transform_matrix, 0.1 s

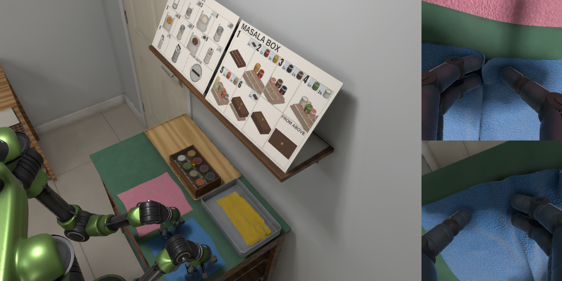R 501 -244 20, 3 0 -100, -97 24 -3, 42, tips 0 -30 145, 12 29 147, -12 29 146. L 485 -41 18, 4 0 -100, 100 2 4, 20, tips 0 19 145, 12 -19 147, -12 -19 147. Base. Camera 226 -738 1343, 38 58 -72, 84 -55 0
right matrix: -0.242 -0.970 0.034 0.501 -0.970 0.242 0.001 -0.244 -0.009 -0.033 -0.999 0.020; gripper: 0.042; thumb: 0.000 -0.030 0.145; index: 0.012 0.029 0.147; middle: -0.012 0.029 0.146
left matrix: -0.025 0.999 0.037 0.485 1.000 0.025 0.002 -0.041 0.001 0.037 -0.999 0.018; gripper: 0.020; thumb: 0.000 0.019 0.145; index: 0.012 -0.019 0.147; middle: -0.012 -0.019 0.147
base: 0.000 0.000 0.000

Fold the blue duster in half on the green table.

right matrix: -0.234 -0.972 0.033 0.498 -0.972 0.234 0.002 -0.244 -0.010 -0.032 -0.999 0.030; gripper: 0.050; thumb: 0.000 -0.034 0.145; index: 0.012 0.033 0.147; middle: -0.012 0.033 0.146
left matrix: -0.025 0.999 0.034 0.484 1.000 0.025 0.003 -0.041 0.002 0.035 -0.999 0.016; gripper: 0.024; index: 0.012 -0.023 0.148; middle: -0.012 -0.021 0.148
